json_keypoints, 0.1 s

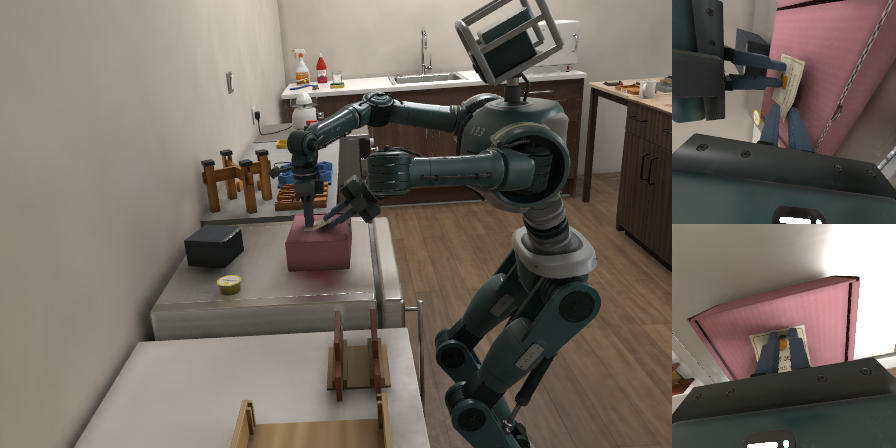R 546 -1 142, 0 1 -100, -1 -100 -1, 15. L 487 37 155, 83 -2 -56, -56 1 -83, 13. Base. Camera 378 1437 671, 6 -93 -35, -100 -4 -7
{"right": {"points": [545.9, -2.0, 262.3, 546.2, 16.1, 142.4, 545.7, -18.5, 142.2]}, "left": {"points": [387.7, 39.4, 222.0, 478.0, 37.5, 141.3, 496.4, 37.1, 168.7]}, "base": [0.0, 0.0, 0.000]}

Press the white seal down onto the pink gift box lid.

{"right": {"points": [546.3, -2.2, 259.5, 546.3, 15.9, 139.7, 545.8, -18.6, 139.4]}, "left": {"points": [372.8, 45.6, 236.0, 463.1, 43.6, 155.3, 481.5, 43.2, 182.7]}, "base": [-0.1, 0.1, 0.000]}
